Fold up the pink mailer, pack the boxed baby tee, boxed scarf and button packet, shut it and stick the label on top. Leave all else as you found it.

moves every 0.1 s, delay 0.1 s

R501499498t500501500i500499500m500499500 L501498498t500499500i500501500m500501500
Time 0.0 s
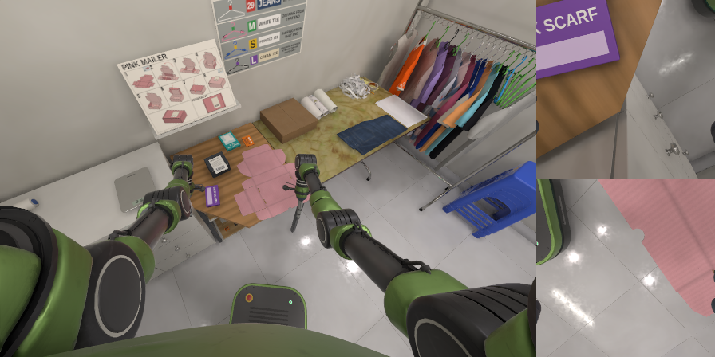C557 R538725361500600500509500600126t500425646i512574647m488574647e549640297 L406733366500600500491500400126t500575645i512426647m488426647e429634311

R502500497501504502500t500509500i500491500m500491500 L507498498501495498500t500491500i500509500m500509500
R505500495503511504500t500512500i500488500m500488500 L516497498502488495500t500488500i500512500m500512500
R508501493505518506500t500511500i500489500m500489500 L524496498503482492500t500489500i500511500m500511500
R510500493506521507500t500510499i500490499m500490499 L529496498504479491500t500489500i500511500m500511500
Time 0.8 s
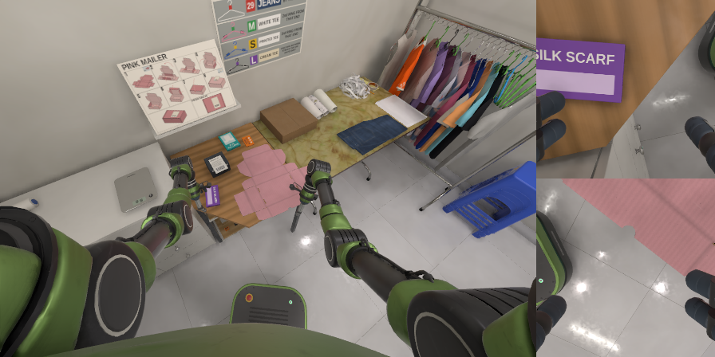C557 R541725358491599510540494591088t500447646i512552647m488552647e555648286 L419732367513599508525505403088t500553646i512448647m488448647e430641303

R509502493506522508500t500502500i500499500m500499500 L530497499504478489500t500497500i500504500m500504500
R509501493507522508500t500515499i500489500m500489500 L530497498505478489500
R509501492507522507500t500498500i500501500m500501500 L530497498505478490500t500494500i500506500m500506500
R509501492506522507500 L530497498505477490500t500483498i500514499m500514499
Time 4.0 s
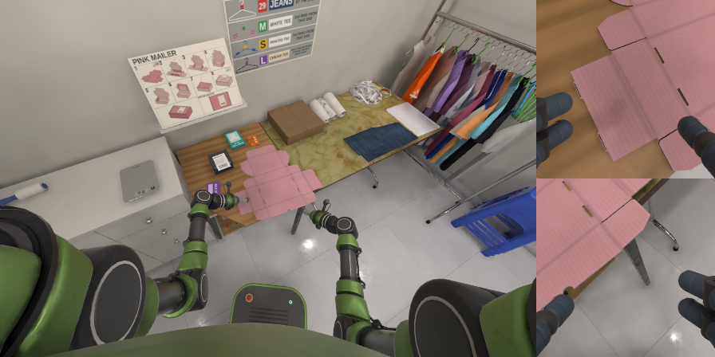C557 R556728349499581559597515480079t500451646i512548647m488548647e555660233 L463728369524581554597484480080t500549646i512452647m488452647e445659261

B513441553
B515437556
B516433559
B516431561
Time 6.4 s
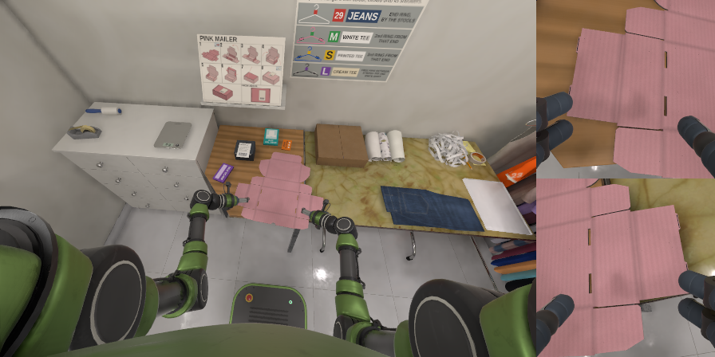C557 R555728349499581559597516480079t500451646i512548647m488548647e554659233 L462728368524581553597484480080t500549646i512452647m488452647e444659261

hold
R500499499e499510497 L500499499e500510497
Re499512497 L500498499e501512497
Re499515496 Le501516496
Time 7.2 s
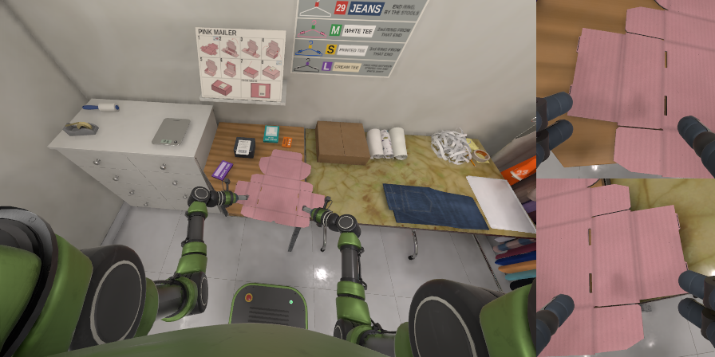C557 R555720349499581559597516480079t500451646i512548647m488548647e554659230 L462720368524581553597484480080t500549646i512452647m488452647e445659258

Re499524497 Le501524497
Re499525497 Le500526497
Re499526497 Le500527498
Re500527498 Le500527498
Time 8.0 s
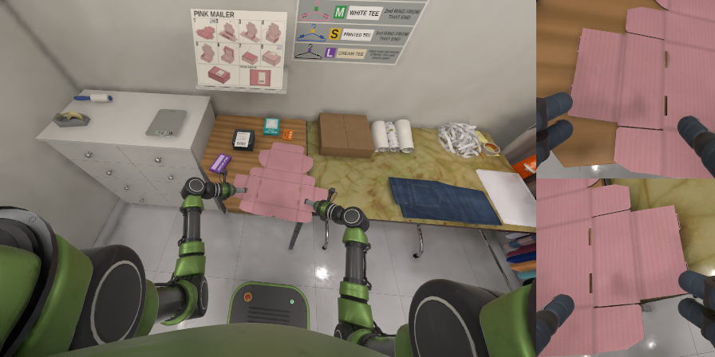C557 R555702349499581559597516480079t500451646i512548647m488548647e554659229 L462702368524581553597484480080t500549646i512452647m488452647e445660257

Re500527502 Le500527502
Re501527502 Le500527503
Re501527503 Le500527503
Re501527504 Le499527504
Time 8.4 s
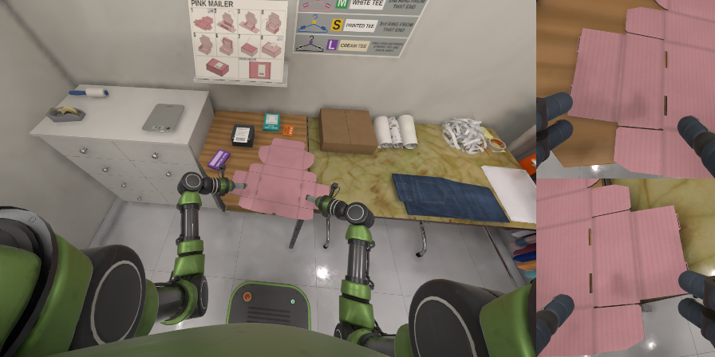C557 R555693349499581559597516480079t500451646i512548647m488548647e554659229 L462693368524581554597484480080t500549646i512452647m488452647e445660257

Re501527505 Le499527505
Re501528505 Le499526505
Re501527506 Le499526506
R500500499e502527507 Le499526507
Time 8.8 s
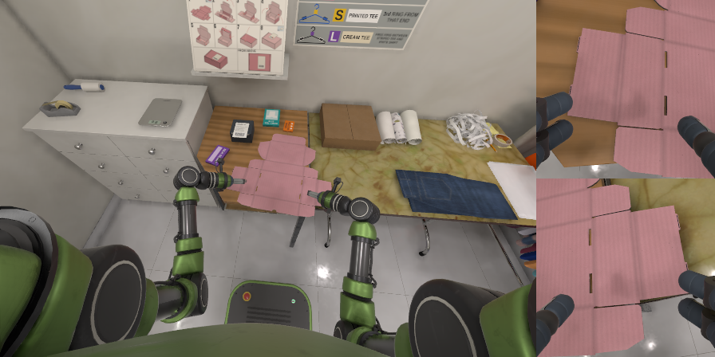C557 R555685349499581559597516480079t500451646i512548647m488548647e554658230 L462685368524581554597484480080t500549646i512452647m488452647e445658258

Re502526507 Le499525507
Re502523507 Le499522507
Re501519506 Le499518506
Re501515505 Le499514505
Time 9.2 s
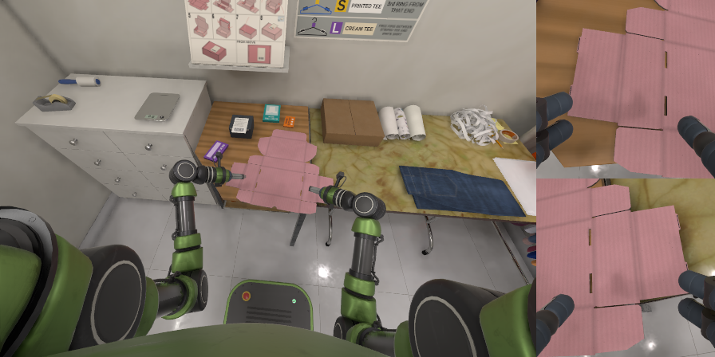C557 R555677349499581559597515480079t500451646i512548647m488548647e554659232 L462677368524581554597484480080t500549646i512452647m488452647e445658260

R500500499e501512505 L500500499e499511504
Re501510504 Le499509504
hold
hold
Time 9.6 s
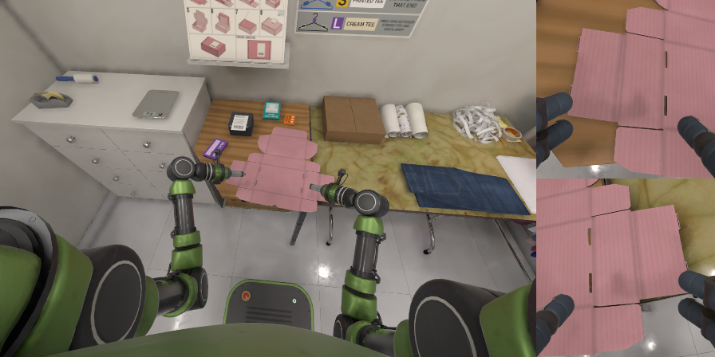C557 R555673349499581559597516480079t500451646i512548647m488548647e555660234 L462673368524581553597484480080t500549646i512452647m488452647e444659261

hold
hold
R503509520 L507509519
R505517542 L514517540
R508524560 L520523556
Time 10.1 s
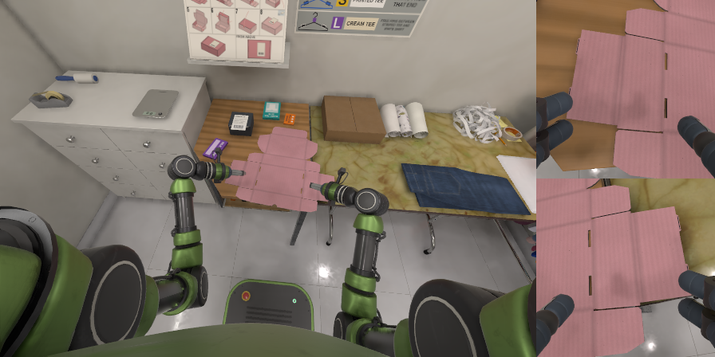C557 R556675355499581559597516480079t500451646i512548647m488548647e556660239 L464675374524581554597484480080t500549646i512452647m488452647e444659266

R508526564 L521524562
R508526564 L521524561
R508525562 L521523560
R508526560 L521524557
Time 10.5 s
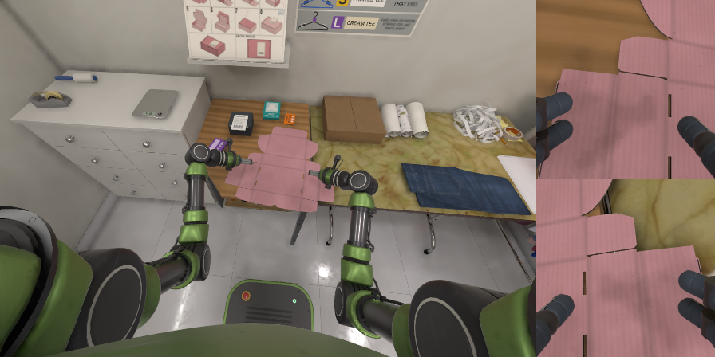C557 R559684376499581558597516480079t500451646i512548647m488548647e560658256 L471683394524581553597484480080t500549646i512452647m488452647e445654282

R508527556 L519526554
R506529542 L514528540
R504529527 L508528525
R502525511 L504524510
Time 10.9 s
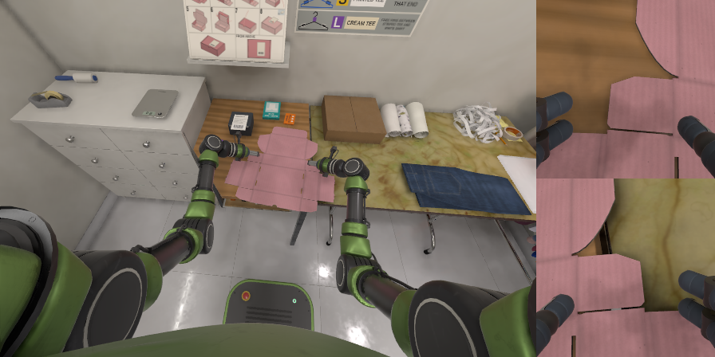C557 R561694391499581558597516480079t500451646i512548647m488548647e562654270 L476693409524581553597484480080t500549646i512452647m488452647e446647296

R501518503 L501518502
R500511499 L500510500
hold
hold
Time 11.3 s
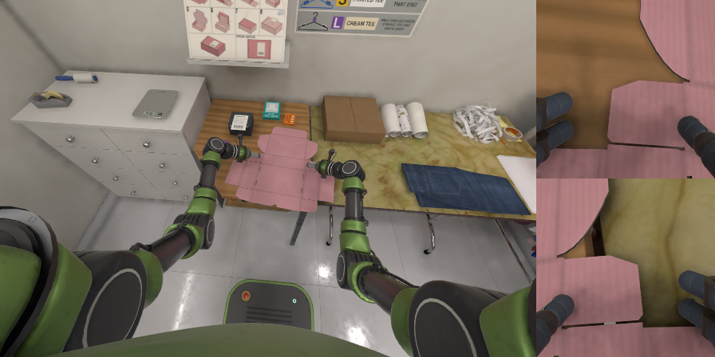C557 R561699393499581559597516480079t500451646i512548647m488548647e562654272 L476696411524581554597485480079t500549646i512452647m488453646e446647298

hold
Lm500498501
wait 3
R499499500 Lm500497502
hold
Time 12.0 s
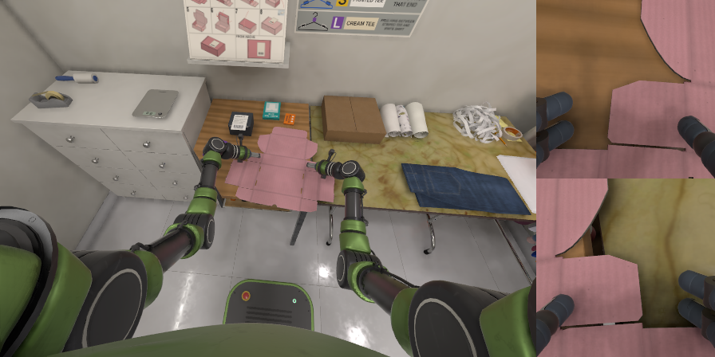C557 R561699394499581559597516480079t500451646i512548647m488548647e562654272 L476696411523581554597486480079t500549646i512452647m488453646e446647298

hold
R499499496500499500500 L499504493
R498498492500498500500 L498503487500499498500m500496501
R498498487 L496503478499498498500
R497497484500498500500 L495503471499497498500
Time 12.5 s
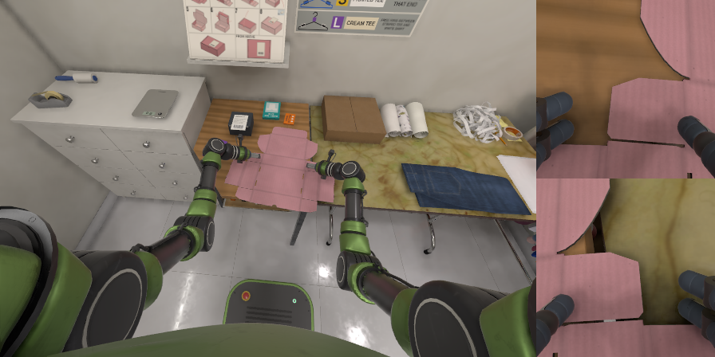C557 R560699392498581559597516481079t500451646i512548647m488548647e562654271 L476696409523581555597486481080t500549646i512452647m488453647e446647296

R497498482500497500500 L494503468499497498500
R496499481500497500500 L494503468499497499500m500497500
R496500482500497500500 L494504468499497499500
R496500481500497500500 L495504468499497499500
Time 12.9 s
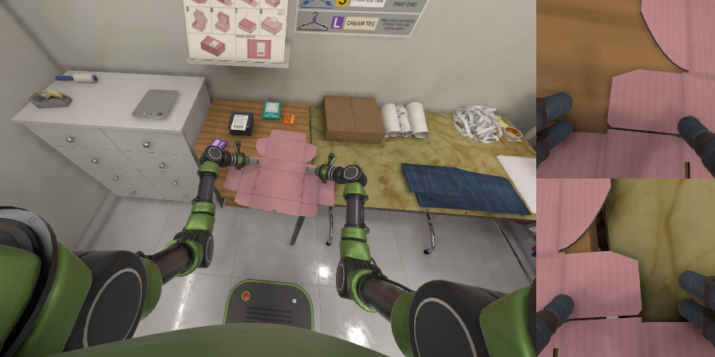C557 R559698385496581559598516485079t500451646i512548647m488548647e561656265 L474696398521580556598486484080t500549646i512452647m488451647e446653284

R497500481500497500500 L494503468499497499500m500498499
R497499482500497500500 L495503469499497499500
R497499487 L496503478m500499499
L498503487
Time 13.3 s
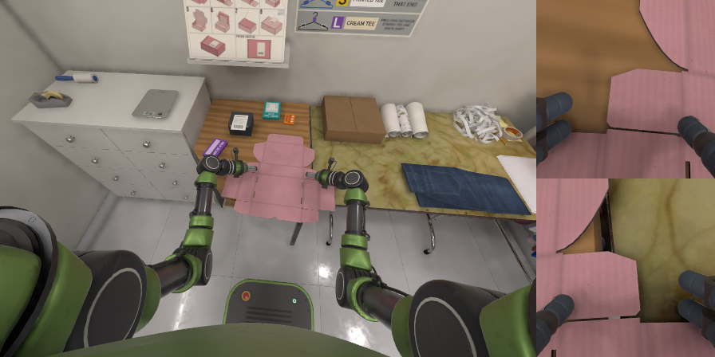C557 R558698380494581559598516488079t500451646i512548647m488548647e561657261 L472696389519580556598486487081t500549646i512452647m488451646e446657274

R499500498
hold
Lm500500501
hold
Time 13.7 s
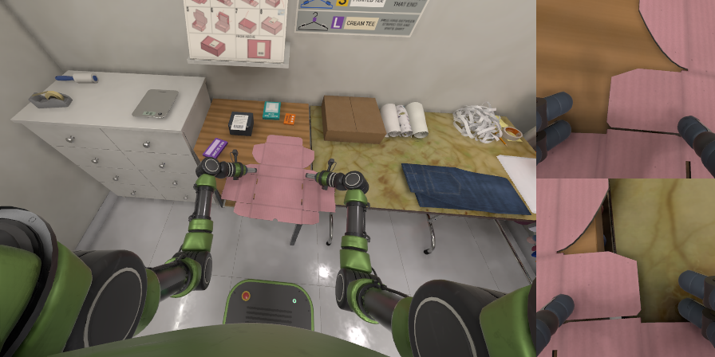C557 R558698379494581558598516488079t500451646i512548647m488548647e560658260 L472696388519580556598486487080t500549646i512452647m488451646e446657273

R501494501501501504500 L502496491501499501500
R501485503501503511500 L506484479504500505500
R502477507501504518500 L511478464508500509500
R502474510500505522500 L515481449510500511500m500501500
R503478515500505523500 L517490440510500511500
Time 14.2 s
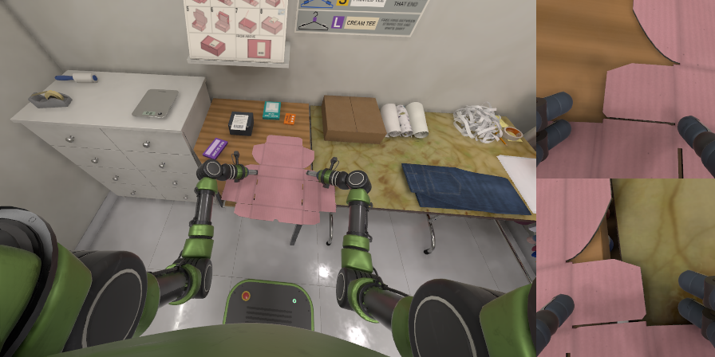C557 R558693381486579559595528485079t500451646i512548647m488548647e562657261 L474692381514578560599493487081t500549646i512452647m488451647e447659261

R502482520500505523500 L518496435510501511500
R501486524501505522500 L519498435510501511500
R501488527501505522500 L519499435510501512500
R501489527501505522500 L519500435510501512500
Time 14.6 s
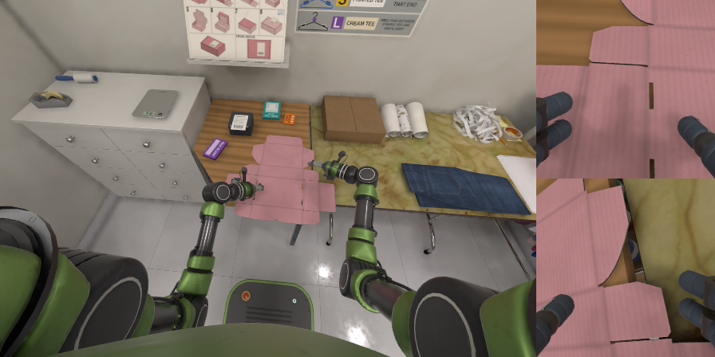C557 R558688388469573560583552480079t500451646i512548647m488548647e565655269 L480690360504572569599508486080t500549646i512452647m488451647e443659237

R501490527501505523500 L518501434510501512500
R501490528501506523500 L515506441509501510500
R501490528501506523500 L510516455507501506500
R500492527501505522500 L505523472
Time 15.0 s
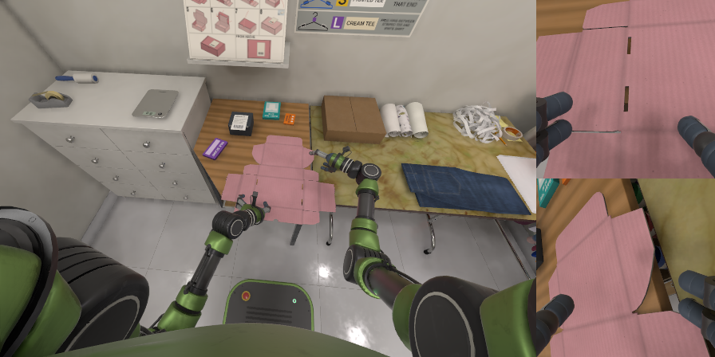C557 R558684398454562563565572476079t500451646i512548647m488548647e569651278 L486691340495564577597523487080t500549646i512452647m488451647e431654222

R500497525500505521500 L501526485
R499507521500504516500 L500523493500500500500
R498520514500503510500 L500521498
R493524509 L500517499
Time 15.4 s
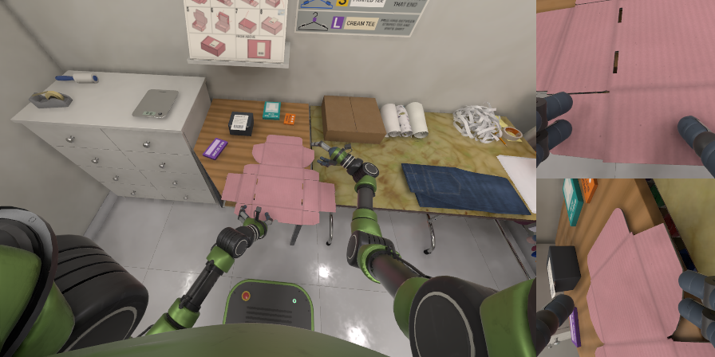C557 R558684406444551566546585473079t500451646i512548647m488548647e571646287 L487699335494562578596524488080t500549646i512452647m488451647e428653220

R485518507
R479507509
R476501509
R475499509 L500495499
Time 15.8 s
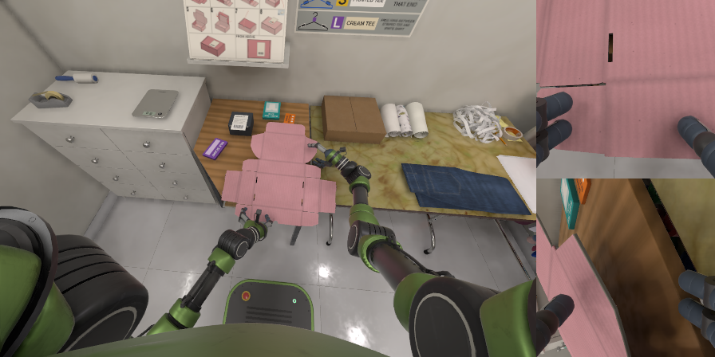C557 R553690409444549567543586473079t500451646i512548647m488548647e570644291 L487702335495562578596524487080t500549646i512452647m488451647e428653220

R475499509 L500487499t500501499
R479499507 L500479501
L501474506
R494500501 L502474520
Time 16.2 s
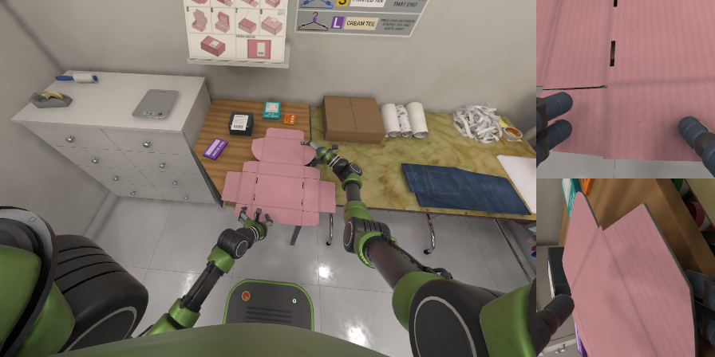C557 R546689412444549567544586473079t500451646i512548647m488548647e568643293 L487699335495563578596524487080t500549645i512452647m488451647e428653220

R499499500 L505475539
L507482555t500499501
L508494564
L507507557
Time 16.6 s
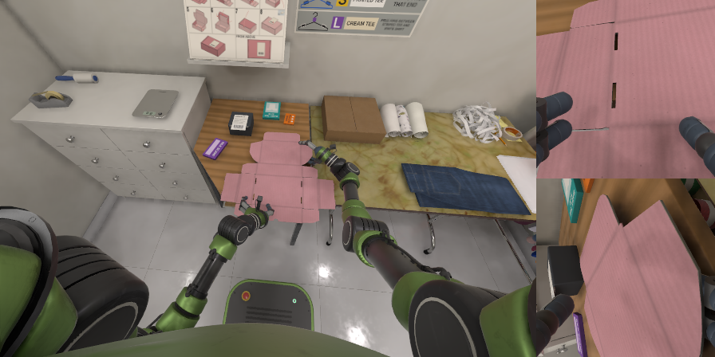C557 R545690413444549567544586473080t500451646i512548647m488548647e567643293 L489691348495563578596524487081t500549645i512452647m488451647e438658232

L505518541
L503522522
L501520509
L500514501
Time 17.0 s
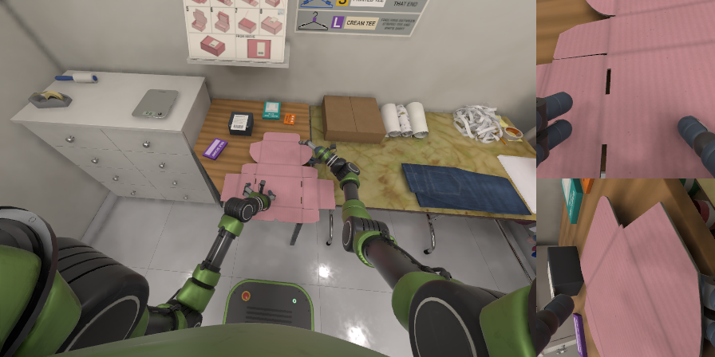C557 R545690412444549567544586473080t500451646i512548647m488548647e567643293 L490696361495563578596524487079t500548646i512452647m488451647e442659241

Lt500502500
hold
L498510500t500504500
Rm500498500
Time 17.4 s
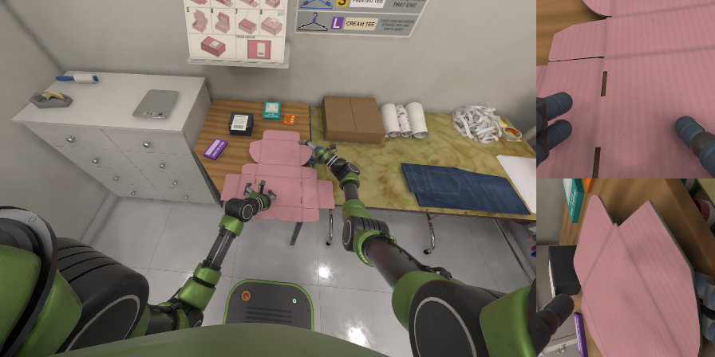C557 R545690413444549567544586473080t500451646i512548647m488549647e567642294 L491697363496562579597522487077t500546645i512452647m488451647e442659242

Lt500505500
R499499500501499499500 Lt500506501
R494496501504495495500m500498499 L498509499
R490492501507491491500 Lt500507501
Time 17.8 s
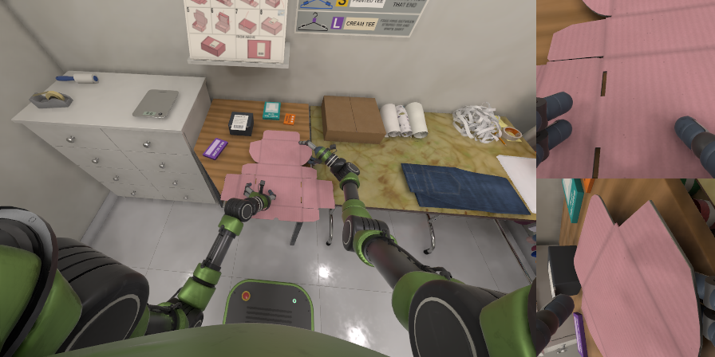C557 R545690413444549567544586474080t500451646i512548647m488549647e568642295 L491697363497562578597521487078t500546645i512452647m488451647e443659242

R487488500510488488500m500497499
R488486497512487487500m500497500 Lt500508500
R490483493514487486500
R493481489515488486500i500498500 Lt500509500
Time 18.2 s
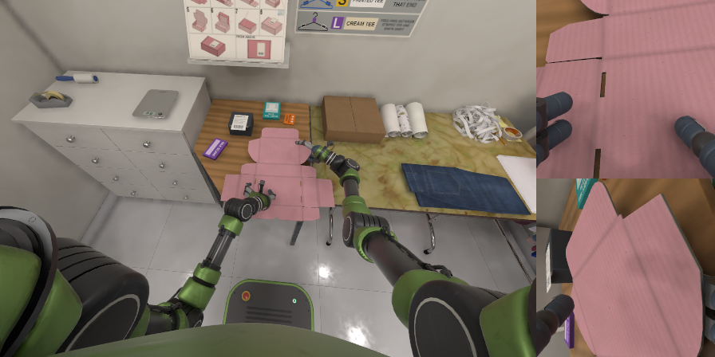C557 R541686413442549565558581490081t500451646i512549647m488549646e568641296 L491697363497562579597521488078t500546645i512452647m488451647e443659241

R495480485516488486500m500496501
R496479482516488487500 Lt500510500
R496479480517489488500
R496479477517489488500i500497499 Lt500511500
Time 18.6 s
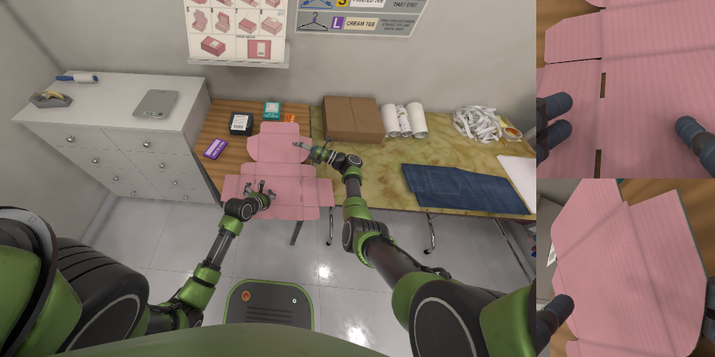C557 R539681409441547566569572510080t500451646i512549647m488549646e567643292 L491697363496562579597521488078t500547646i512452647m488451647e443659241

R495480474518491489500m500496500
R495481471519492489500 Lt500511500
R495483468520493489500 Lt500512500
R496484467520494490500 Lt500512499
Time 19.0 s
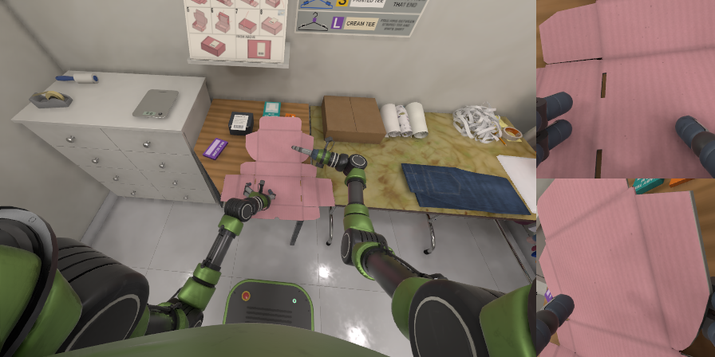C557 R538673399440540569576556534080t500451646i512548646m488549647e566650282 L491697363496562579597521488078t500547646i512452647m488451647e443659241

R496487465521495491500i500498501
R496490464521495492500m500495500 Lt500513499
R496494461522495492500
R496497461522495492500i500498501 Lt500513499
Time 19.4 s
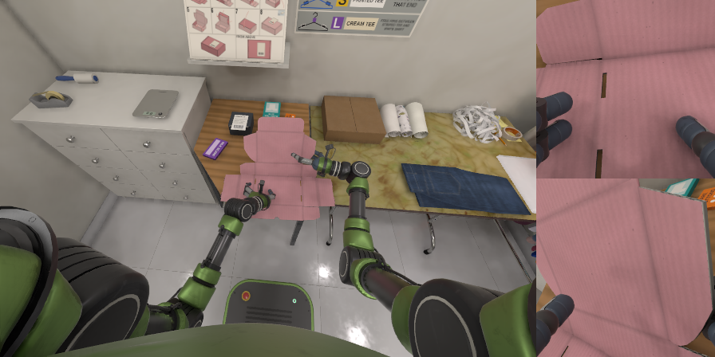C557 R537669389439530574578539548080t500451646i512548646m488549647e564654273 L491697363496562579597521488079t500547646i512452647m488451647e443659241

R496501460522495493500
R497504460522495494500 Lt500514499
R497507460522496496500
R497511460523496497500m500494500
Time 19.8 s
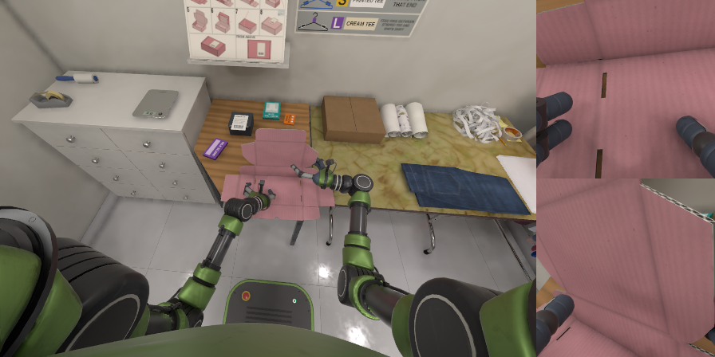C557 R536669375437514576578516561079t500451646i512547647m488549647e561658259 L491697363496562579597521488079t500548646i512452647m488451647e443659242

R497515461523496497500i500501500
R498516464522496498500 Lt500515498
R498513475515497499500
R499508486m500494500
